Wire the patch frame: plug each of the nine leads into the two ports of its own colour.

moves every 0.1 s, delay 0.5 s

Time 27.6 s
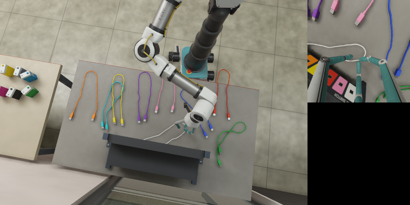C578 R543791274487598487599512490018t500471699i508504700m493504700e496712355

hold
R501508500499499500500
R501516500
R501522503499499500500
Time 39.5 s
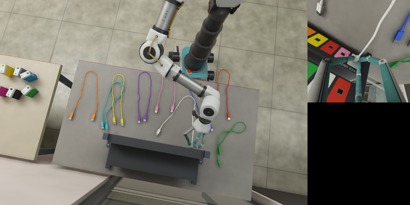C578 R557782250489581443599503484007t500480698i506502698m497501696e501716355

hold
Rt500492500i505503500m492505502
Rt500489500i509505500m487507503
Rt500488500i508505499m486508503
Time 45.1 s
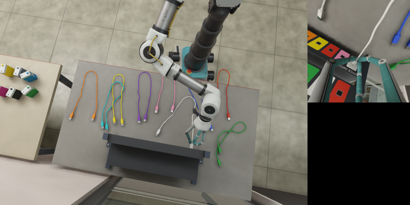C578 R556782253487581443598504482005t500486701i506502698m497505697e500716356

Rt500494498m496499502
Rt500494497m493499502
Rt500490499m489500503
Rt500487501m486500504
Rt500491502m484501504
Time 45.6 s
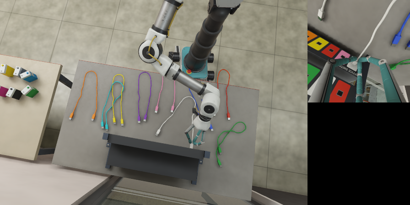C578 R556782253487581443598504483005t500486701i506503698m497505698e500717356

Rm484501505
Rm486501503
Rm499500500
Rm508499498
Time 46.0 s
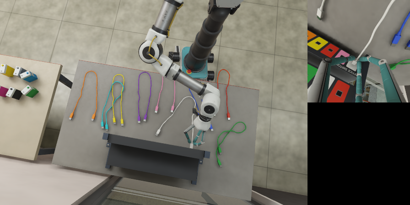C578 R557783253487581443598504483015t500474698i508504700m495504698e500717356

hold
hold
hold
R503491505
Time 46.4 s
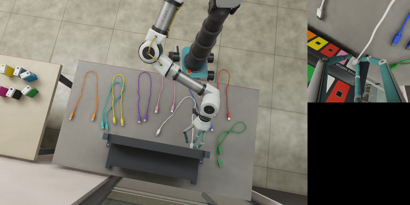C578 R557783252487581443598504483029t500468700i508505700m480505703e500717356

R502484509m503499499
R493478515499502500500m503499499
R480481520500505500500t500501500
R465492521500509500500t500502500
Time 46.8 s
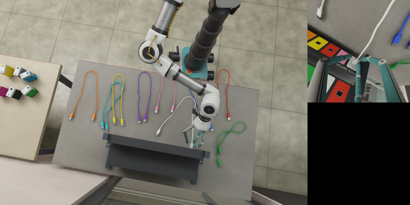C578 R557783252487581443598504483025t500468700i508505700m486506702e500717356

R454504519500511500500e472497520
R447514517500512500500e472499522
R445519516500513499500t500501500e473499523
R444521516500513499500
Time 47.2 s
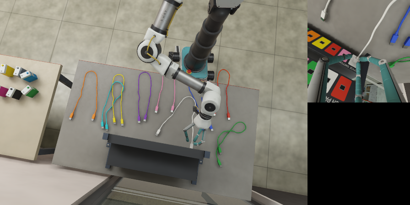C578 R555778256486581443598503481022t500469700i508505700m489505701e496716358

R445521516500513500500
R447521515499512500500
R451521514499512500500
R461521512500510500500
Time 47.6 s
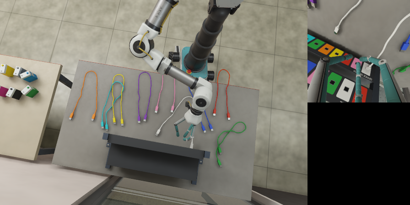C578 R538781261480581445595503469021t500470700i508505700m489505701e487715364

R474519508
R487513505500503500500
hold
hold
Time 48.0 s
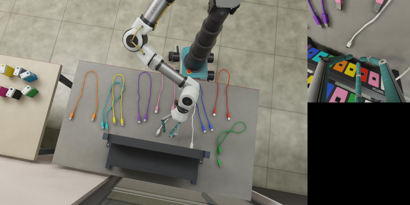C578 R520788266473581448590502456021t500471700i508505700m489505701e481716372

R501500501
hold
R501499501
R501503501
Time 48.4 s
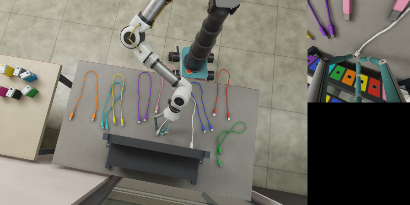C578 R513793268470581450587502451021t500471700i508505700m489505701e479717375

R500510500500500501500
R500516500
R499518500
R499514501500499501500
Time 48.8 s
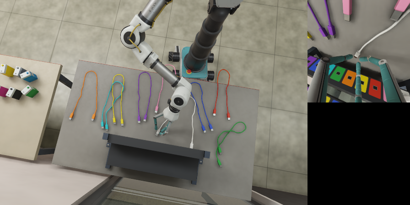C578 R513794268470581450587502451021t500471700i508505700m489505701e479717375

R499508501
hold
Ri501500500
Ri502500500
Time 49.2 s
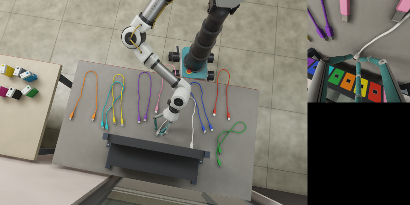C578 R512798268469581450587502451021t500471700i508505700m489505701e481719375

R500500501i504500500
Rt500511500i503500501m509495496
Rt500517497i502500501m510495496
Rt500519495i491493496
Rt500519494i487490493m509495495
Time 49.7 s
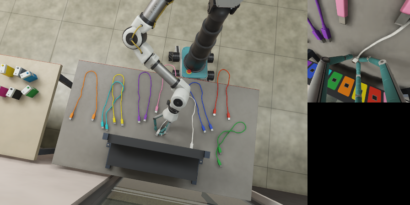C578 R512800268469581449587503452019t500471700i506504699m489505701e481719375

Rt500519494i486488493m512491494
Rt500519494i487486493m514488493
Ri488484492m513486492
Ri489483492m512485492
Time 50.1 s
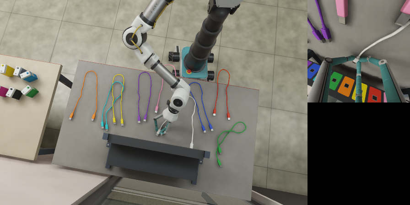C578 R512800268469581449587503452009t500481699i506505699m495505699e481719375

Ri490481492m512484492
hold
hold
R502490504
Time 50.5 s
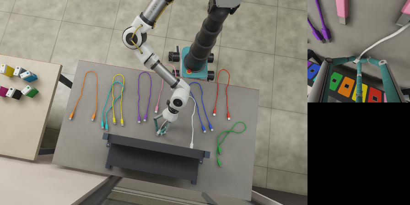C578 R512800268469581449587503452008t500483699i504505698m495505698e481719375

R503481506e491491500
R511468507500498500500
R519460506500496500500
R530454501500493500500
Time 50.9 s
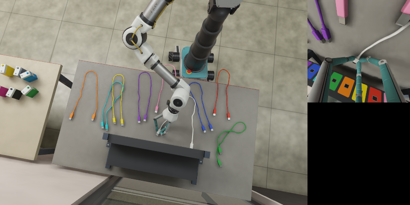C578 R512800268469581449587503452008t500481699i505503698m495503697e481719375

R537453496500490500500
R541452491500489500500
R543453490501488500500
R543452489500488500500
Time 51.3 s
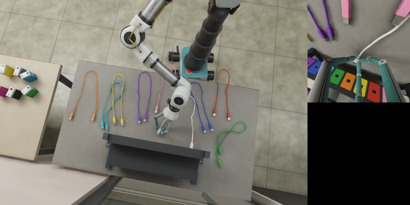C578 R514793270470581449588503453008t500481699i505503698m496503697e478716375

R543453489500488500500
R542454489500489500500e509485478
R539457489500489500500
R530466486500491500500
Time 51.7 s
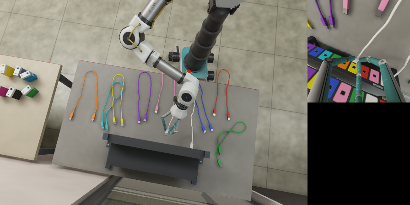C578 R527778267476581446593503463008t500481699i505503698m496503697e479713370

R519478484
R510488487500497500500
hold
hold
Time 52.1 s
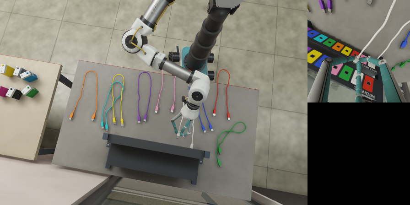C578 R541763263484581443597503476008t500481699i505503698m496503697e483709363

hold
hold
R501499501
R500499498501501500500
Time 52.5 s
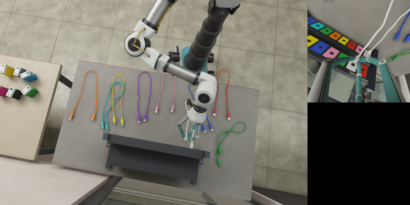C578 R545758259487581443598503481008t500481699i505503698m496503697e486707359

R500498493502502499500
R500497489503503498500
R500497488
R500497490502502499500
R499498492
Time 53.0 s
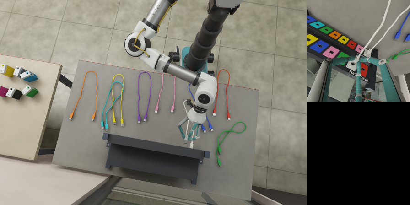C578 R545758259487581443598503481008t500481699i505503698m496503697e486707359

R500498493
R499499492
R500498493
R500498495499500500500
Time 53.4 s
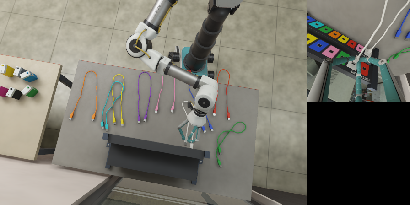C578 R545758255487583445598502479008t500481699i505503698m496503697e488706356

hold
R500498497
hold
hold
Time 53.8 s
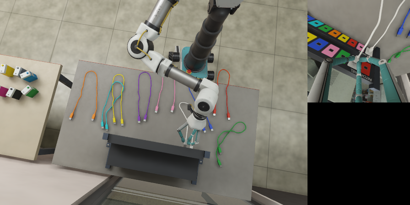C578 R545758253486583446597502478008t500481699i506502698m496503697e490705355

Rt500489500i507504500m493504500
Rt500490499i508505499m492505499
Rt500491499i508506500m492505500
Rt500492500i502503501m496502501
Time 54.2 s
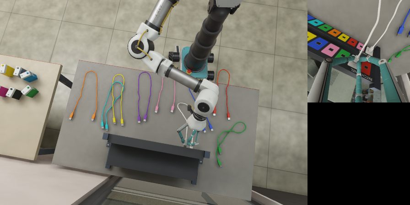C578 R545758252487583446597501478008t500480699i506502698m497502697e490705355

Rt500497501i497500502m500499503
Rt500500501i496498501m502498502
Ri497498501m502499502
hold
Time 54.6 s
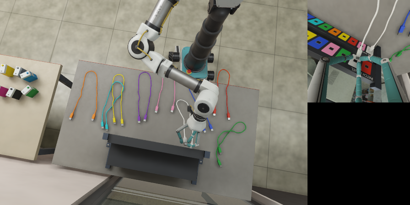C578 R544758251487583446597501478025t500470698i514506697m490507696e490705355

Rt500501500
Ri499500500
hold
hold
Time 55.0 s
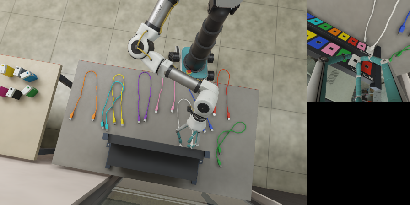C578 R544758251487583446597501478024t500468699i510505699m491506699e490705355

R502497510
R504497518500499500500
R504504524500496500500
R502515524499491500500
R498532515499485500500
R494544505499481500500
R492551497499479499500
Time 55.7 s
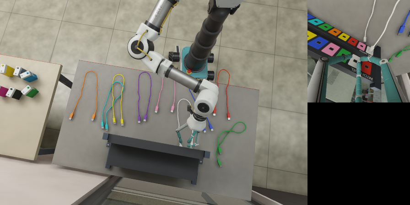C578 R544757253487583446598501478023t500469699i510505699m491506700e489706356

R492554494498478499500
R491555493498478499500
R492553494498479499500
R493546495499483499500
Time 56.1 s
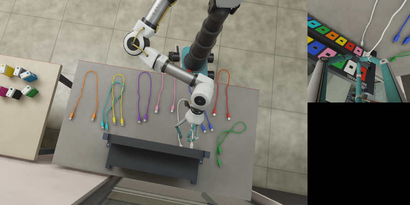C578 R545765259494582444600501491023t500469699i510505699m491506700e483708362

R496536497499488499500e499503503
R498522499e500501501
hold
R501502501
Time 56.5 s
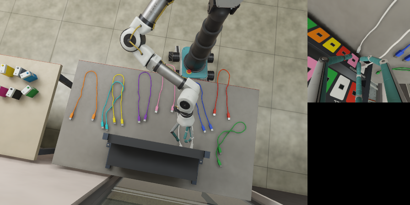C578 R543783256509582443599500515023t500469699i510505699m491506700e480710368

hold
hold
hold
R502507500
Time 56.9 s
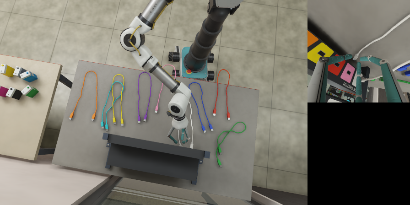C578 R542793255515581443597500526023t500469699i510505699m491506700e480711368

R503514500
R503519500500501501500
R501517499
R500511500
hold
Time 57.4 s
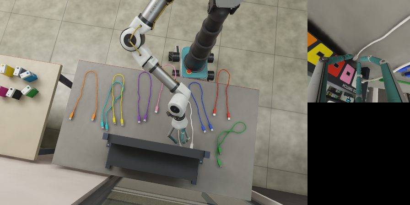C578 R542794255515581443597500526023t500469699i510505699m491506700e480711368

hold
R501500501i502501501
R501500501i504501502
Ri505501503
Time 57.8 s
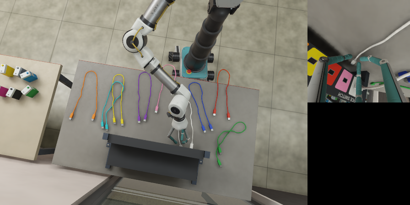C578 R542799254514581443597500525023t500469699i510505699m491506700e483714368

Rt500508502i503500502m509494497
Rt500517497i496497499
Rt500519495i487491493m507496497
Rt500518495i485490493
Rt500514497i490495496
Rt500513497i494497498
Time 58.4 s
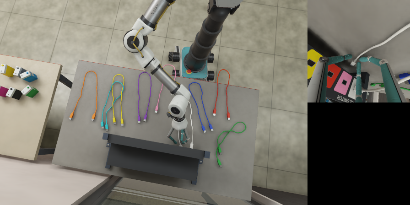C578 R542800255514581443597500525021t500469699i508505699m491505700e483714368

Rt500514496i496497498
Rt500514496
Rt500515495
Rt500515494
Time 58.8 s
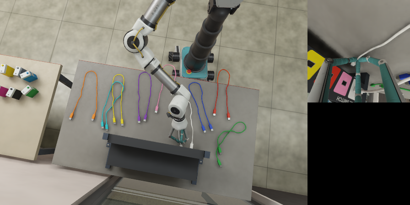C578 R542800255514581443597500525000t500489696i504502698m496500697e483715368

Rt500515494
Rt500515494
Rt500515494
Rt500515494
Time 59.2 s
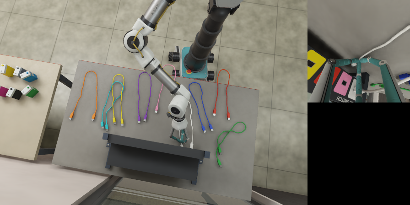C578 R542800255514581443597500525000t500495696i505507699m496504698e483715368

R501499502t500515494
R501499507t500515494
R500499513t500515494
R500499519t500515494
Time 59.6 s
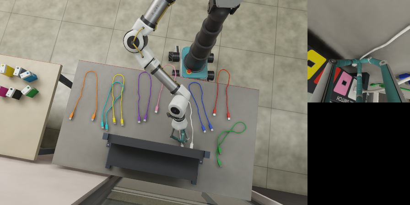C578 R542800255514581443597500525000t500498696i505509699m496506698e483715368

R500499522t500516493
R501499522
R500499520
R500499514
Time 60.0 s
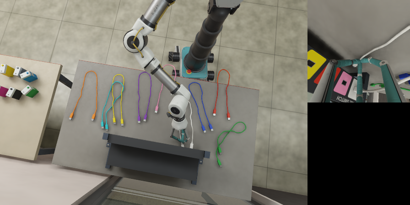C578 R542800255514581443597500525000t500500695i505509699m496507698e482715369

hold
Rt500516493
hold
hold
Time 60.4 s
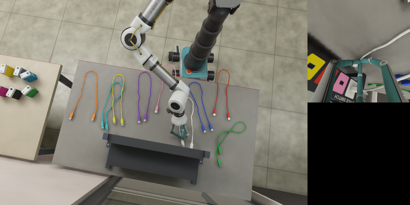C578 R542800262514581443597500525001t500501695i505510699m496508698e479715373

Rt500486503i502494500m497496501
Rt500487503
Rt500487502
R501499501t500487502i503498501
